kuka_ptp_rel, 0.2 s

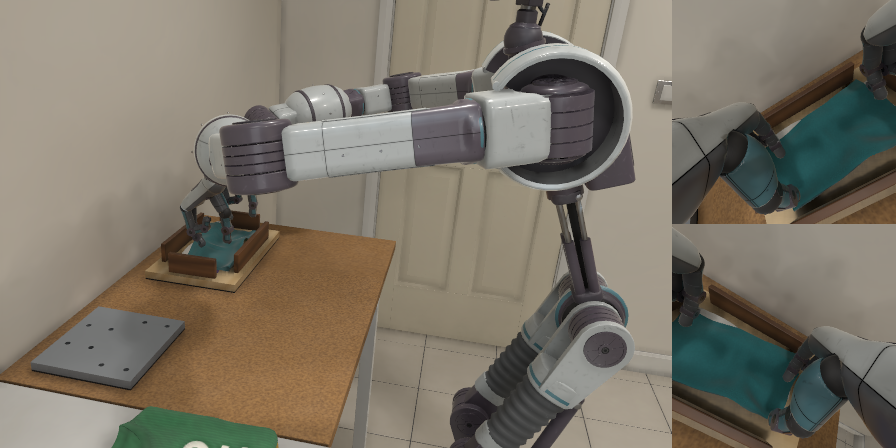R joints 92 51 -85 94 64 -65 50, 755 -260 95, -28 6 -96, 96 -2 -28, 29, tips 21 24 154, 22 93 154, 9 54 93. L joints 101 21 -99 86 62 -69 74, 756 -66 95, -27 -4 -96, -96 1 27, 29, tips 21 -23 154, 22 -92 155, 9 -54 93. Torso joints 503. Base. Camera 209 1259 697, 17 -92 -36, -98 -20 6

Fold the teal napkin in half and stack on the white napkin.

R: PTP_REL {A1 1.92, A2 1.28, A3 -0.49, A4 2.34, A5 -0.62, A6 0.19, A7 1.10}
R: GRIP(30.0)
L: PTP_REL {A1 1.95, A2 0.60, A3 -0.18, A4 2.10, A5 -0.54, A6 -0.67, A7 1.45}
L: GRIP(28.5)
